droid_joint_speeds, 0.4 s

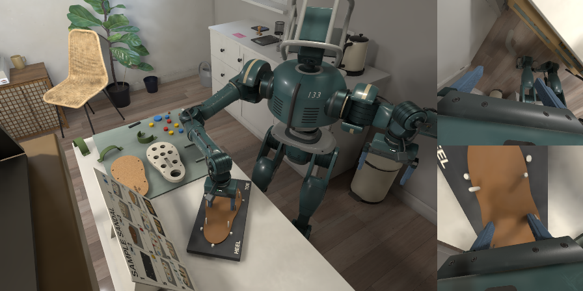R joints 71 25 -76 87 73 -94 37, 494 -95 48, 0 0 -100, 38 -93 0, 70. L joints 105 90 -72 135 114 -112 49, 258 343 252, 0 0 -100, 0 -100 0, 110. Torso joints 352. Base. Camera 1044 278 876, -64 -44 -63, -55 83 -2

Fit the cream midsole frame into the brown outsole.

[0.11, 0.12, 0.11, 0.14, 0.13, -0.17, -0.02, 0.36, 0.00, 0.00, 0.00, 0.00, 0.00, 0.00, 0.01, 0.00, 0.000, 0.000, 0.000, 0.000]
